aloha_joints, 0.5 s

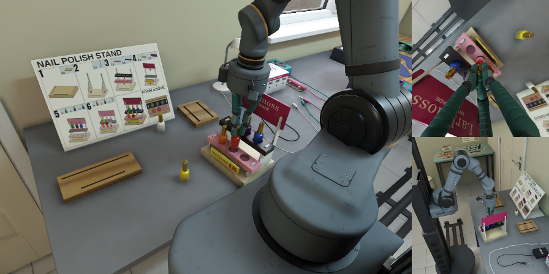R joints 75 -72 22 128 -9 35 -20, 385 -166 142, 0 0 -100, -13 99 0, 13. Torso joints 791. Base. Camera -16 258 582, 61 -47 -64, -56 -82 8
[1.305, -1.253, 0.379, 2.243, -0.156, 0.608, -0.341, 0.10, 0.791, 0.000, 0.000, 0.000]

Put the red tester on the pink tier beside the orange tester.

[1.311, -1.265, 0.393, 2.258, -0.155, 0.562, -0.318, 0.05, 0.791, 0.000, 0.000, 0.000]
